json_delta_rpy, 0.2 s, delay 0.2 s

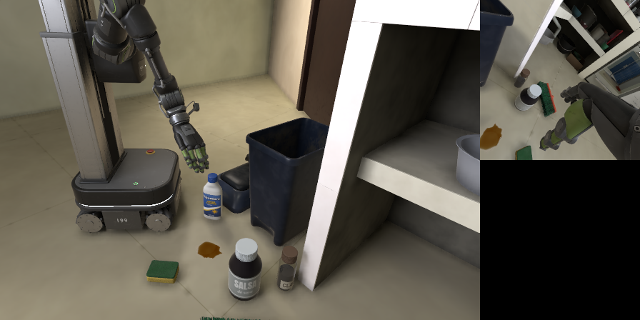R 346 -352 476, 0 0 -100, 57 -82 0, 83, tips 16 -2 113, 25 100 110, 7 102 114, -11 102 110, -29 98 91. Camera 424 -1157 934, 7 87 -49, 100 -6 4

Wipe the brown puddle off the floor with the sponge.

{"arm": {"position": {"x": -25.4, "y": -11.8, "z": -39.3}, "rotation": {"roll": 0.1, "pitch": 0.0, "yaw": -7.3}}}
